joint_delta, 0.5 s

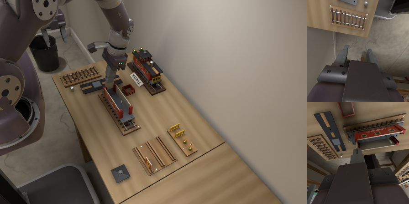R joints -32 54 27 67 12 44 24, 398 64 931, -25 1 -97, -1 -100 -1, 2. L joints 32 43 6 136 -3 -5 -119, 285 326 972, 0 -1 -100, -100 1 0, 57. Torso joints 853. Base. Camera 128 -558 1563, 42 52 -75, 84 -54 10

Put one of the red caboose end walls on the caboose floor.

R501519501488501492497498 B500500500
